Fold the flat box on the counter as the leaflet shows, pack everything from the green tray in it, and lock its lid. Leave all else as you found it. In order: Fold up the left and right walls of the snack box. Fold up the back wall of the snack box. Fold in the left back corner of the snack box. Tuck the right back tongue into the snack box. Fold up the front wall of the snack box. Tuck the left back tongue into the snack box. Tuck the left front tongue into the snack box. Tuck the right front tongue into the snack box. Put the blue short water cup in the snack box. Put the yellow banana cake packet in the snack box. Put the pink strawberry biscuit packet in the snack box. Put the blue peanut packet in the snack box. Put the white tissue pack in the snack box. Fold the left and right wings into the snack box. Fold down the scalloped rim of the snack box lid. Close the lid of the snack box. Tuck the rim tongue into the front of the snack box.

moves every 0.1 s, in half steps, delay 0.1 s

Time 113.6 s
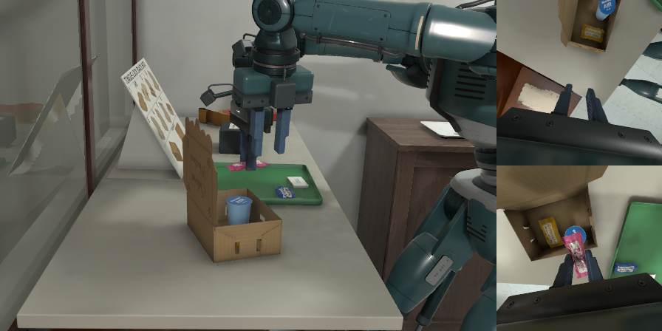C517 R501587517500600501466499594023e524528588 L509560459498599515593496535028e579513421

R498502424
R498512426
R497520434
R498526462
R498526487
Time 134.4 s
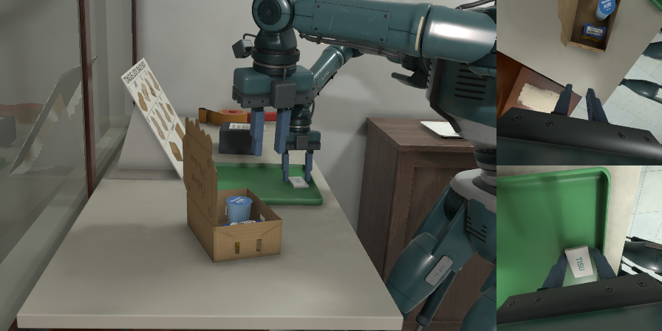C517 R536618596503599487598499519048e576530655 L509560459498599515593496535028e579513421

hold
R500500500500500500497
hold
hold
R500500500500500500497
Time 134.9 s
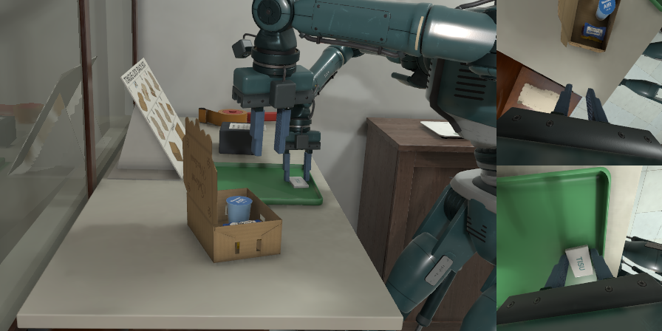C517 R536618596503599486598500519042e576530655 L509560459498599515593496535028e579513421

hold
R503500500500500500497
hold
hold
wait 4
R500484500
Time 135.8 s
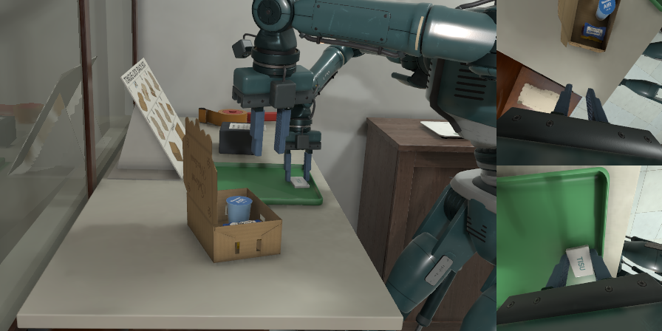C517 R536618596503599486598500519039e576530655 L509560459498599515593496535028e579513421

R500466500
R499438501
R500416500500498500500
R498406496501484501500
R495408487503466503500
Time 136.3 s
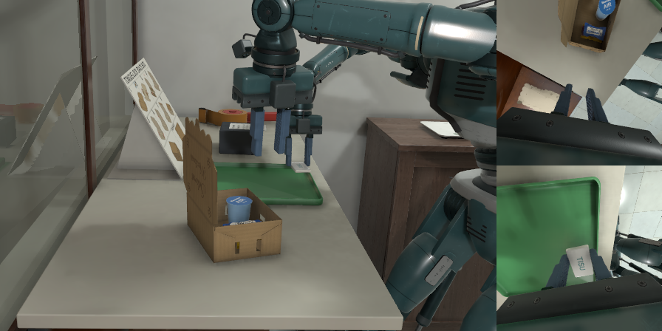C517 R536602596502599487598501521039e582527657 L509560459498599515593496535028e579513421

R487424465504442501500
R477444440506422503500
R470470421506414503500
R468490414504412501500
R468498412503412500500e390506433
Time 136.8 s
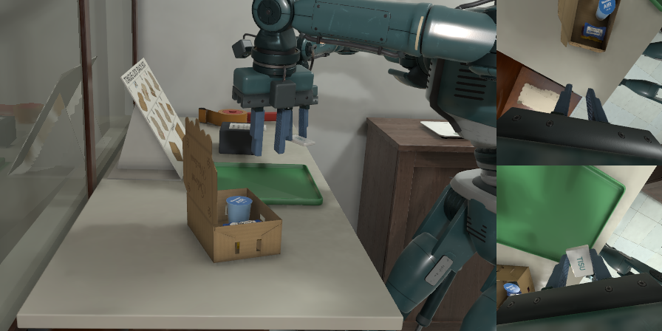C517 R530587582506600494566500575039e561530648 L509560459498599515593496535028e579513421

R468500412501414499500e398500422
R466500412500414497500e408500414
R467500413498414496500
R468500412498420496500
R468500412497432494500
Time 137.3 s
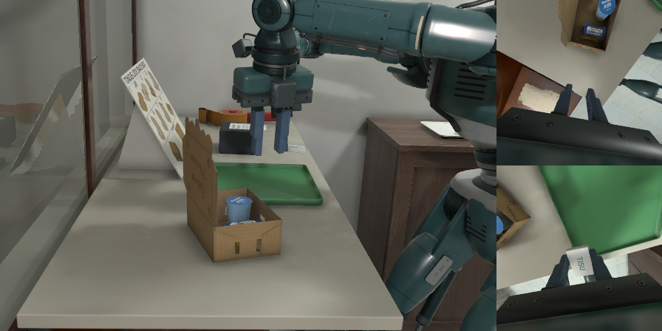C517 R521587558511599502489499599039e536531624 L509560459498599515593496535028e579513421

R467500410498460496500
R466500412
R466498412
R466498412
R465500409
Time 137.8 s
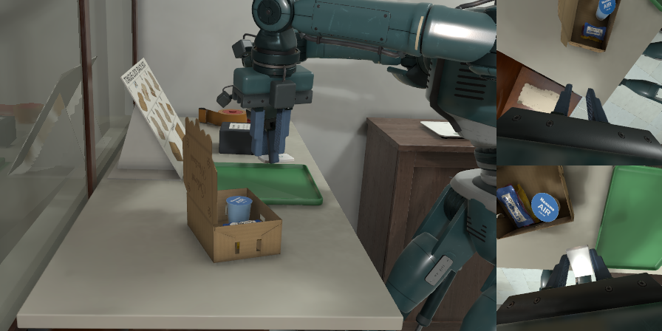C517 R512586533514599505465500594039e525532599 L509560459498599515593496535028e579513421

R465500409
R464500410
R464502413
R464508413
R467514419
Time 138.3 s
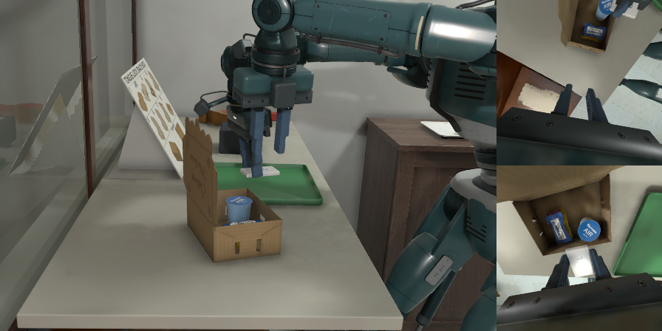C517 R502587508514599505465500594039e524532571 L509560459498599515593496535028e579513421

R479524450
R490530482
R496522499
hold
R499500501
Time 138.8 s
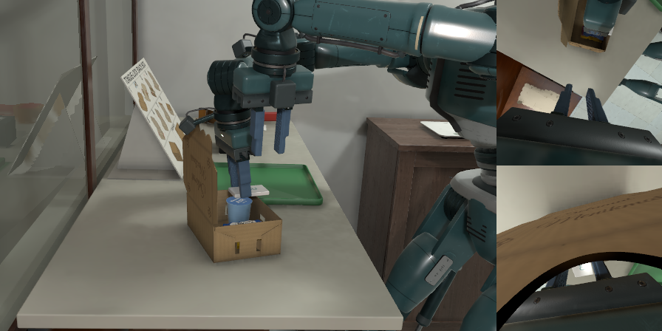C517 R499592499513599505465500594039e526534562 L509560459498599515593496535028e579513421

hold
hold
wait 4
R499532499
R499562499
R499566499
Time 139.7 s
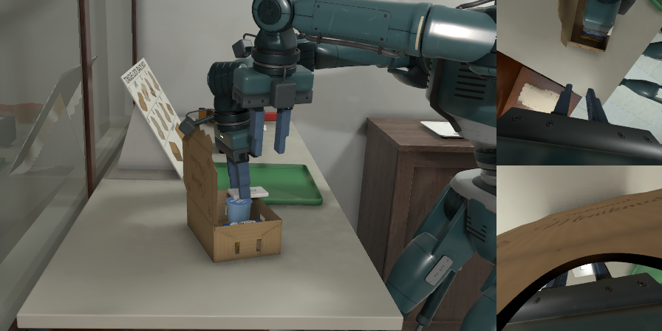C517 R498597499513599505465500594039e527537562 L509560459498599515593496535028e579513421

R499550499
R500534500
R501522499
hold
R500502500500500500503
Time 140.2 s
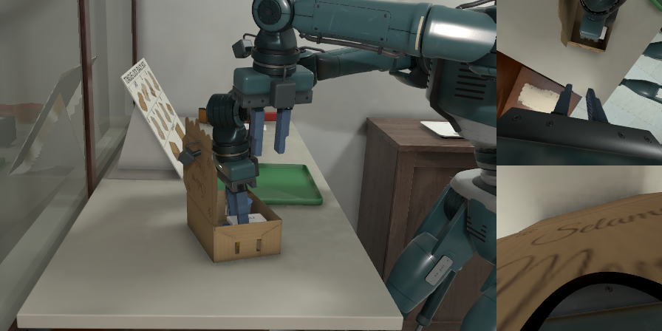C517 R498607499513599505465500594039e528542560 L509560459498599515593496535028e579513421

hold
hold
hold
hold
hold
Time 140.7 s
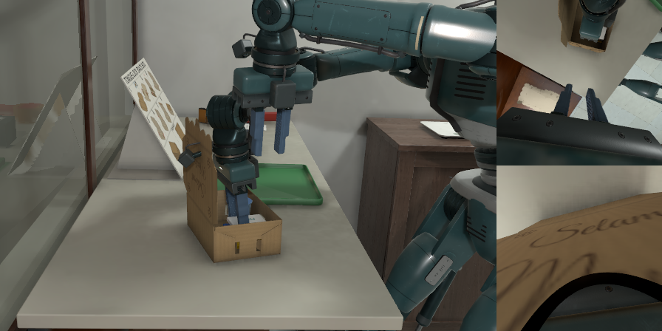C517 R498607499513599505465500594042e528542560 L509560459498599515593496535028e579513421

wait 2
R500490500
R500478500
R500462500
R501448501500504500500
R506442506501522501500
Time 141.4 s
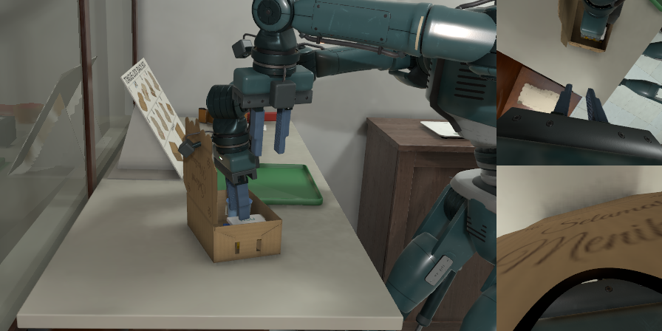C517 R498600499513599504467500594042e527538562 L509560459498599515593496535028e579513421

R510444513504544501500 L496498504
R519454521506568503500 L475486523
R529464530509584503500 L451474542499502501500
R535474539509590503500e490480560 L442468552497502503500
R535482542509590503500 L446470551
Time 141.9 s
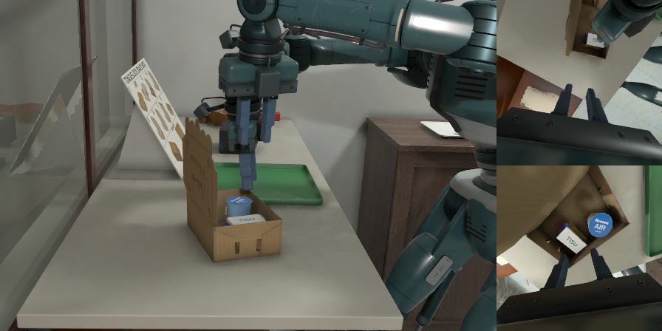C517 R504588505511599502530495595042e524531574 L500555467498599514594497535028e571511432

R538488542508590500500 L468482530
R538488542508590500497 L489494509
R533486543508592500500
R526482545508592500500
R511474546507592498500
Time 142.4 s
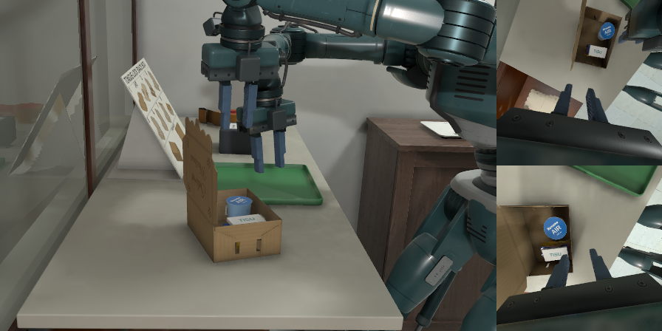C517 R514584517510599500592490538039e524529590 L496553470497599514594498535028e568510438

R494468544507590498496
R478466537507590498500 L500500500
R468466530507590498500
R461466526506590497500
R461468523506584497500
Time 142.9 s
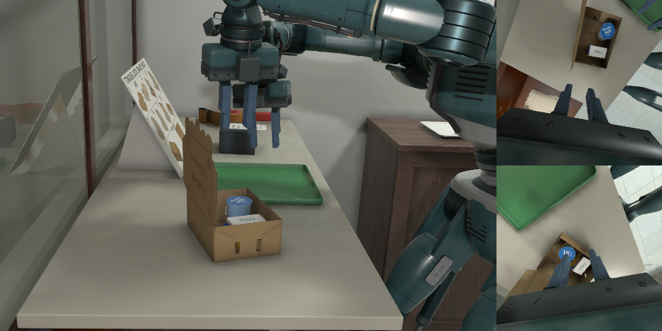C517 R508575527510599496589489455035e526525600 L496553470497599514594498535028e568510438

R476480513504552498500
R492494503501518499497
hold
R500500500
hold
hold
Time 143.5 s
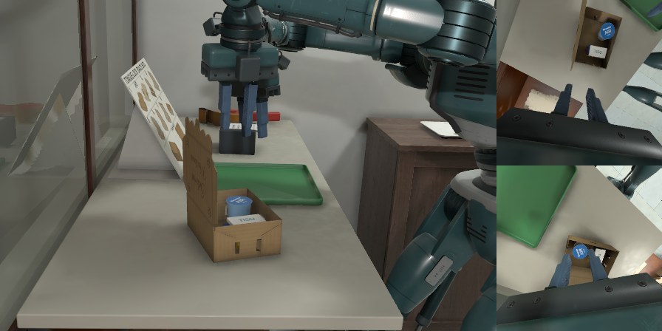C517 R505572529510599495576489435032e526523601 L496553470497599514594498535028e568510438

R482486510503538500500
R464472521506578497496
R458466524504590496500e504474510
R457466522504590496500
R455466521506590494500
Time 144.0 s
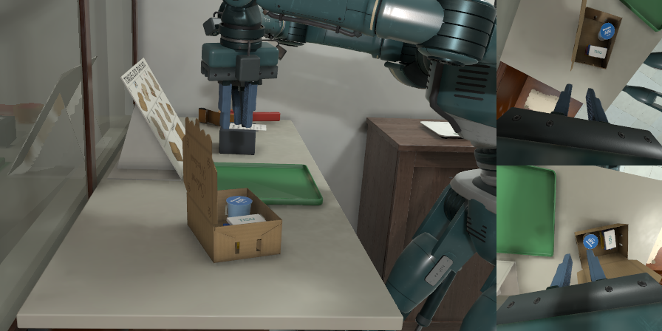C517 R496565534509599493522491403028e527519603 L496553471497599514594498535028e568510438

R454468517504590493500
R452470512504590493500 L500500500
R451472508504590493500
R448474500504590493500
R445478494504590493500
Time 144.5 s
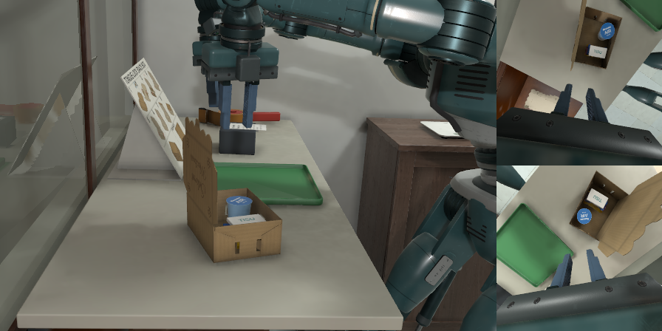C517 R482557537508599489440496420028e526515598 L496553471497599514594498535028e568510438

R445482491505590491500
R447484491503584491500
R467490494501552496500
hold
hold
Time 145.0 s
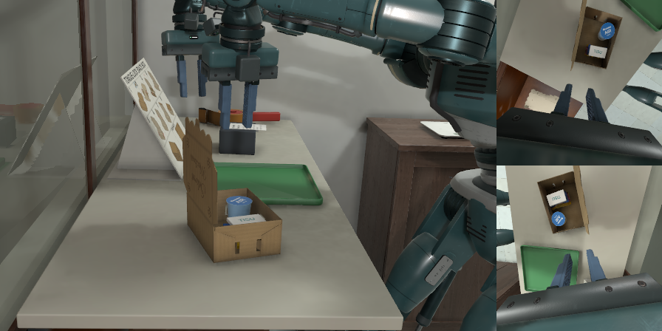C517 R472554535507599487406502466028e525512589 L496553470497599514594498535028e568510438

hold
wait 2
R501500499
R503500497 L501500496 B501498501
R504500496 L503500494 B501496501
R506500494 L504500493499502501500 B501494502
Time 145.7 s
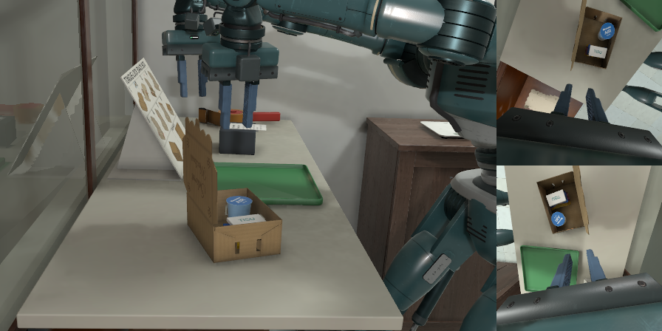C517 R472554535506599487406501465028e525512590 L496553470497599514594498535028e568510438

R508500491500502500500 L508500491 B502492502
R512498487 L510500487 B503490503
R512500487 L508500486 B503489503
R512500487499502499500 L510500484501502499500 B504488504
R517500485 L512498484 B504486504
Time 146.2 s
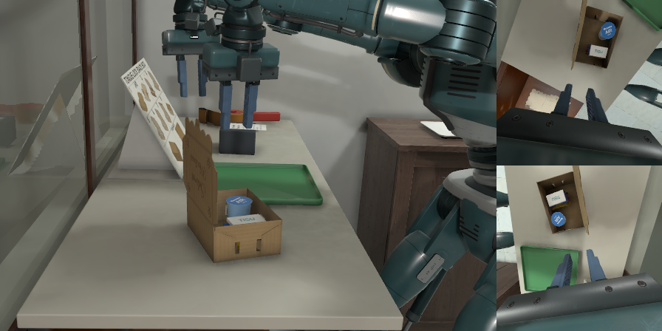C517 R472554535506599488406502465028e521512593 L496553470497599513594499535028e568510438

R517502483500502500500 L511500483500502500500 B504485505
R517502485 L512500484 B504485505
R518498484500502500500 L514500483500502500500 B504486505
R517498483 L514500480 B504486504
R517500483 L512500481500502500500 B504485504
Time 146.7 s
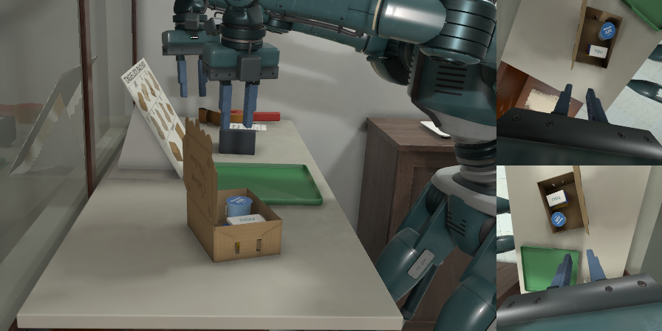C517 R472553534506599487406501465028e515512598 L496553470497599514594498535028e569510439

R515502484500502500500 L512500484 B504486504
R514500486 L511500486 B504487504
R514500486 L510500484500502500500 B503488504
R511500488500502500500 L510500487 B503490503
R510500493 L507500490 B502492503
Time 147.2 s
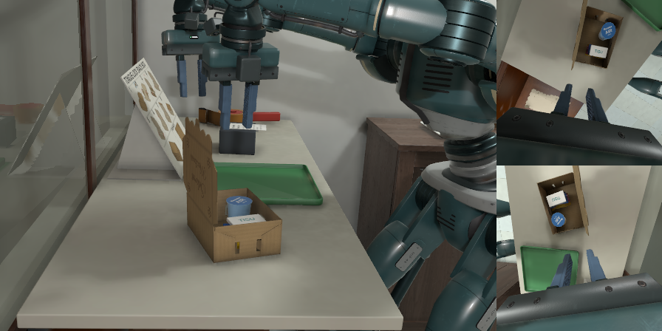C517 R472554534506599487406501465028e510512602 L496553470496599513594499535028e569510440

R508500491 L505500491 B502493502
R507500493 L506500494 B501495502
L503500497
B500499500
hold
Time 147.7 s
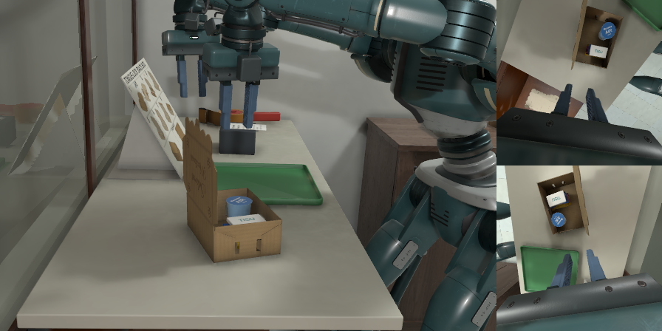C517 R472554534506599487406501465028e509512603 L496553470496599513594499535028e569510441

hold
hold
hold
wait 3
R485524478489500495497 L463520498500500500497
R471548455476502488496 L431544494
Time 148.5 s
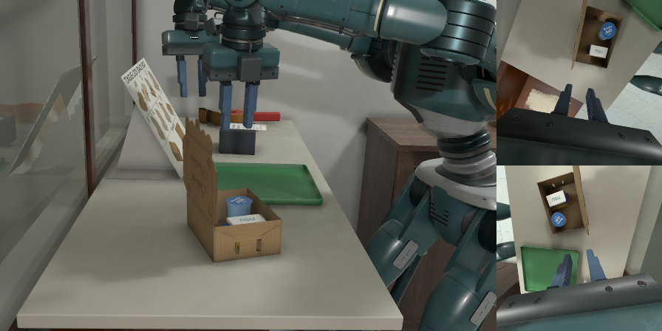C517 R472554534507599486406501465028e508513602 L495553470496599514594499535028e567511443

R476566450474502486500 L429568499
R495568453479502491500 L451580502500500500500
R510568457487502496500 L477588506
R513566463 L496590510500500500497
R512554473 L502558507
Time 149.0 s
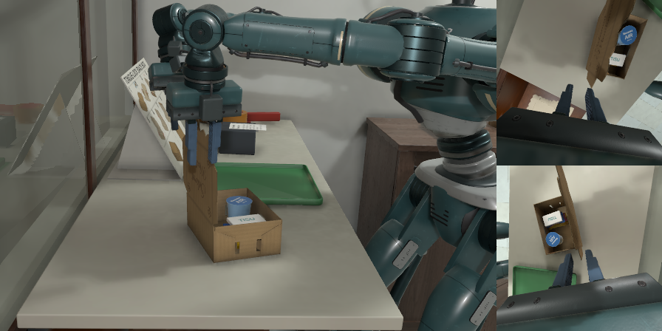C517 R469572521515594469406504466024e507526597 L482574470497599514594497535022e558522453

R507534484500500500497 L501520501
R503514494
R501506499
hold
R500500500500500500479
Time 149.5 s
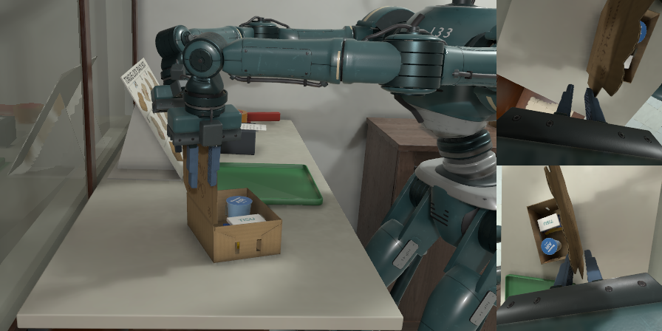C517 R471579518515594469406503466021e507528595 L482579471497599514594497535022e558523452

hold
hold
hold
hold
hold
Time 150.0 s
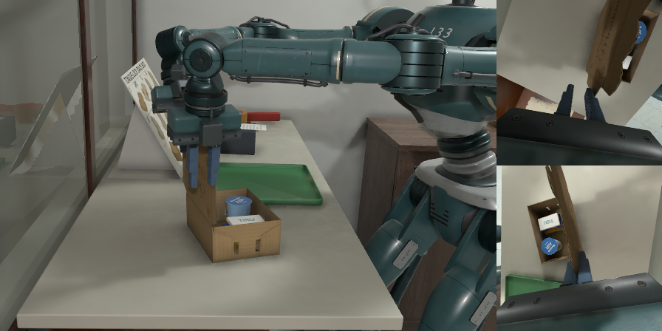C517 R471579518515594469406504466001e507528595 L483579471497599514594497535022e558523452

L501500501
L511500505
L523498511
L529498514
L527500515
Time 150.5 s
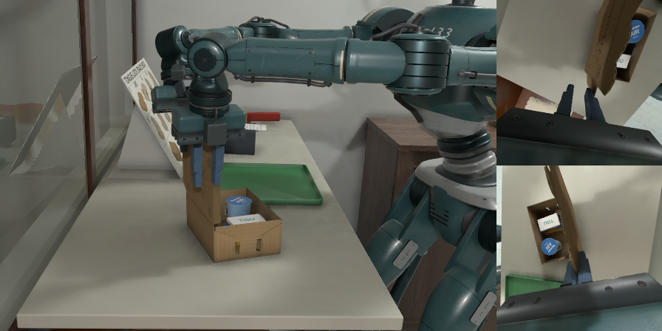C517 R471579518515594469406504465001e507528595 L486578472497599514594498535022e562523448

L522500515
L513500515
L503500520
L495500523
L489500526
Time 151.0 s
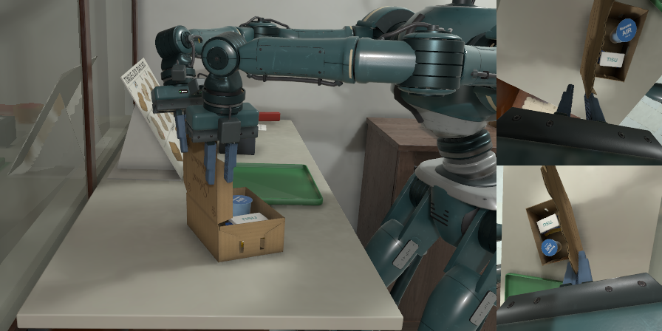C517 R471579518515594469407504465001e507528595 L489578477497599514594498535022e562522447

L486500529500500500495
L485500527
L486500523501502501492
L488500519
L489500517500500500491
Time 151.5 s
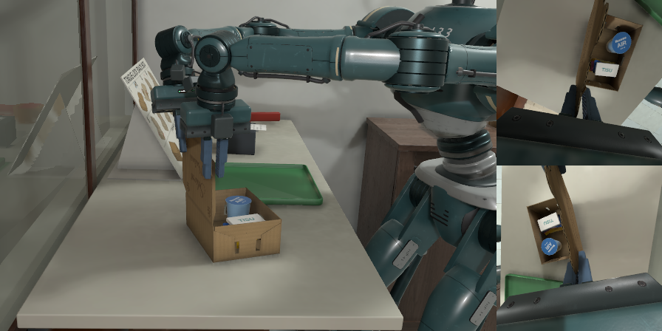C517 R471579518515594469406503466001e507528595 L486578483497599514594498535008e559523452

R501500499500500500500 L493500510
L496500507
L497500506
hold
hold
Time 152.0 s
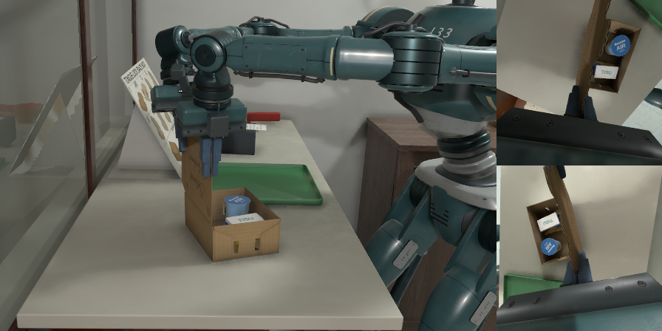C517 R470579519514594469406503466001e507528596 L485578484498599514594497535004e558523454

R504500496501500499521
hold
R504500496
R500500500
hold
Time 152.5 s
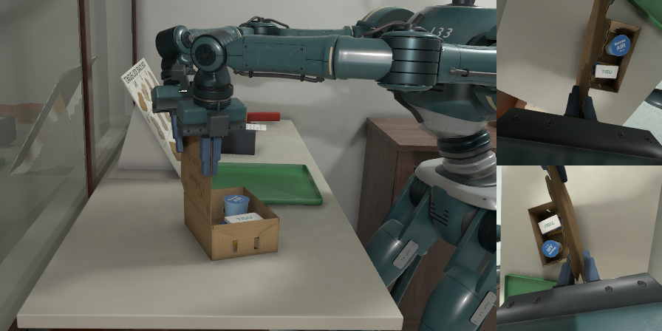C517 R471579518515594469406503466022e507528595 L485578485497599514594498535004e558523454

R493500516506500503500
R485500541514500505500
R480500556520500508500
R477500558524500509500
R473500543521498507500
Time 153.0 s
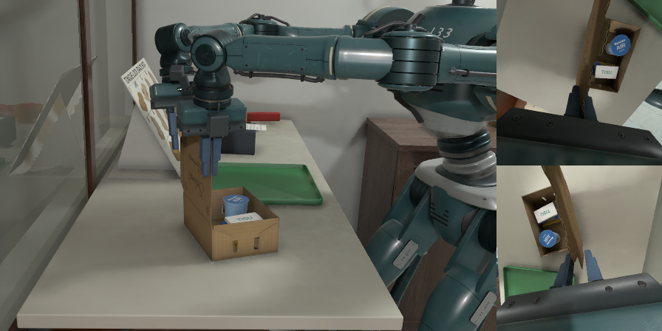C517 R467579527510597480406503466022e507525598 L485578485498599514594498535004e558523454

R464502518513498504500
R467502491
R478502474
R492500470
R507500476
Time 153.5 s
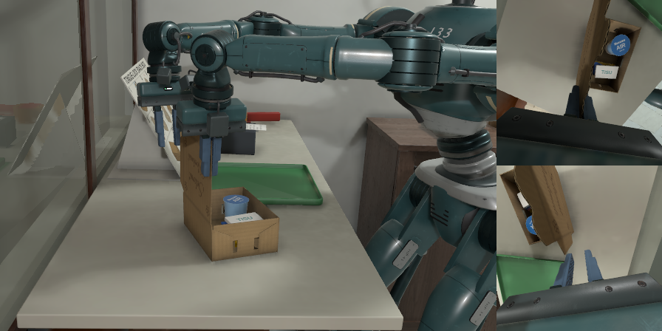C517 R460579528508599488406504465022e508524587 L485578485497599514594498535004e558523454

R508500486
hold
hold
hold
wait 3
R507500507500498500500
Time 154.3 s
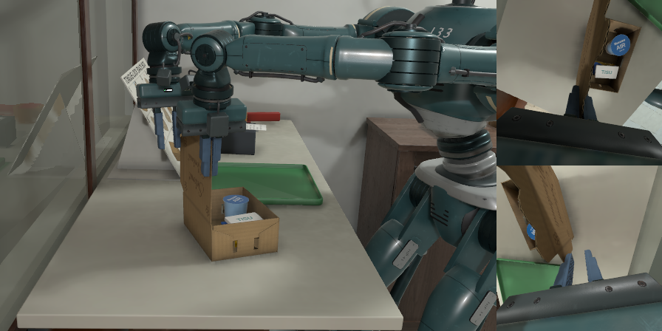C517 R461579525508599488406503465022e509524586 L485578485497599514594498535004e558523454

R516500512500496500500
R520498514
R526498511500498500500
R526498505
R521500498
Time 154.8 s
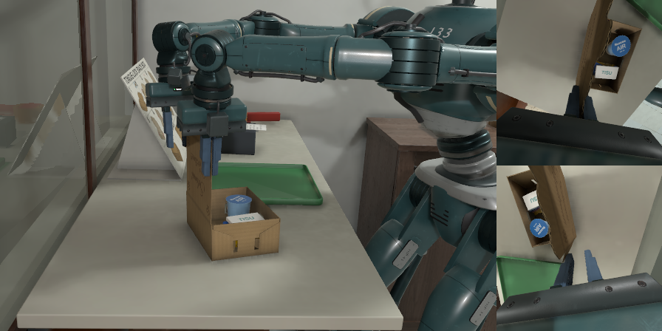C517 R467578528507599488407502464022e507524594 L485578485498599514594497533004e558523454

R515500487494500497500
R511500480487500493500
R509500473483500492500
R508500472480500492495
R508500472477500492500
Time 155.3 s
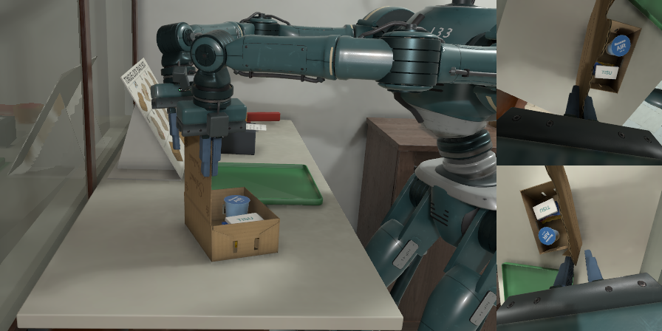C517 R469579522512596477407503463019e507526595 L485578485497599514594498535004e558523454

R505498474479502491490
R505500477480502492500
R502500483484500493492
R498500490491500497500
R500500492
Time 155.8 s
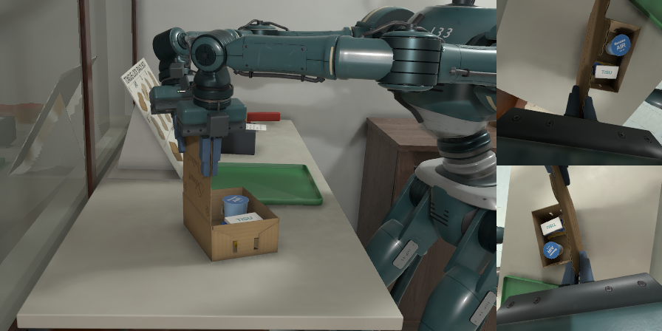C517 R470578518518591463407503462003e507530596 L484578485497599513594498535004e558523454

hold
hold
hold
L500500506501500499531
hold
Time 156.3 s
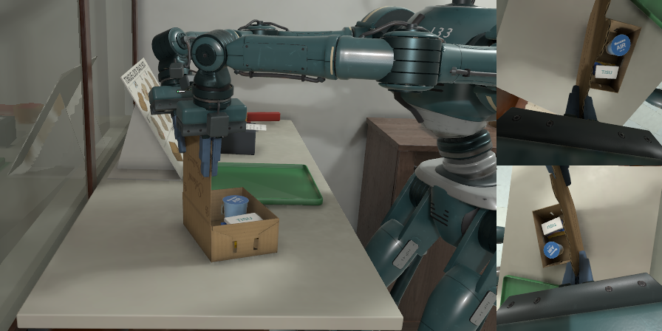C517 R470578517518591463407503462003e507530596 L484578484497599514594498535007e558523454

hold
hold
R500500500499500499500
hold
L499484501
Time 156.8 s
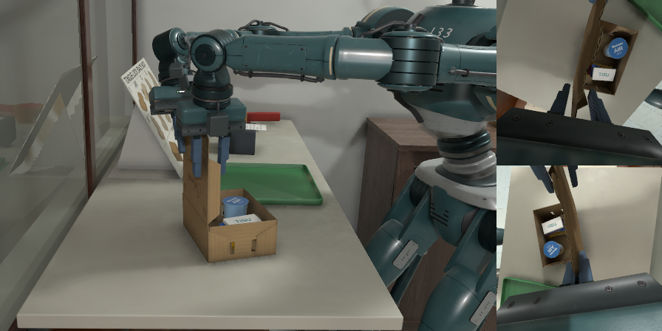C517 R470578517518591462407503463003e507530596 L485578485498599514594497535035e558523454

L496454504
L493432510509500505500
L489426517523498511500
L484432529539498515494
L478438546551498519500
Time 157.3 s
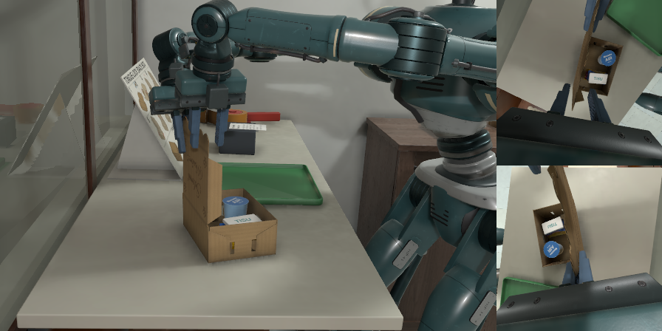C517 R470578517518591462407503463003e507530596 L482562489491595530594498535029e559518452

L476446560558496523493
L475454570560496524500
L480468556547498517500
L489486526523500508500
hold
